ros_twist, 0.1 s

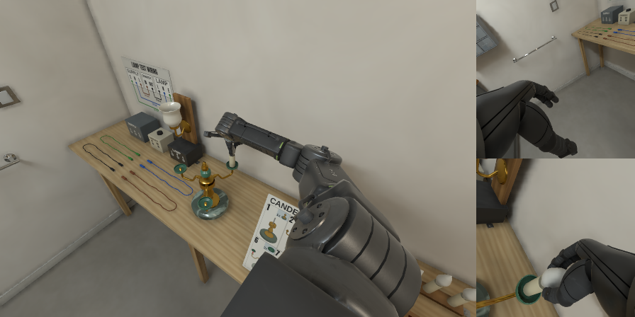R 519 -571 1065, 0 1 -100, 45 -89 -1, 23, tips 11 19 104, 20 54 106, 5 54 105, -8 34 48, -18 34 44. L 402 299 1099, 0 -27 -96, -100 -1 0, 65, tips 13 -1 104, 20 -78 106, 5 -78 105, -8 -34 55, -18 -33 50. Base. Head -53 41. Camera 104 -70 1594, 45 -60 -66, -79 -61 0

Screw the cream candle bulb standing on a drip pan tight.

right_twist: {linear: {x: 0.000, y: 0.000, z: 0.000}, angular: {x: 0.00, y: 0.00, z: 0.26}}
right_gripper: {position: 0.008}
right_thumb: {thumb_x: -0.022, thumb_y: -0.049, thumb_z: 0.010}
right_index: {index_x: 0.008, index_y: 0.038, index_z: 0.011}
right_middle: {middle_x: 0.000, middle_y: 0.031, middle_z: 0.013}
right_ring: {ring_x: 0.000, ring_y: 0.000, ring_z: 0.000}
right_little: {little_x: 0.000, little_y: 0.000, little_z: 0.000}
left_twist: {linear: {x: 0.000, y: 0.000, z: 0.000}, angular: {x: 0.00, y: 0.00, z: 0.00}}
left_gripper: {position: 0.065}
left_thumb: {thumb_x: 0.000, thumb_y: 0.000, thumb_z: 0.000}
left_index: {index_x: 0.000, index_y: 0.000, index_z: 0.000}
left_middle: {middle_x: 0.000, middle_y: 0.000, middle_z: 0.000}
left_ring: {ring_x: 0.000, ring_y: 0.000, ring_z: 0.000}
left_little: {little_x: 0.000, little_y: 0.000, little_z: 0.000}
cmd_vel: {linear: {x: 0.000, y: 0.000}, angular: {z: 0.00}}
head: {pan: 0.00, tilt: 0.00}
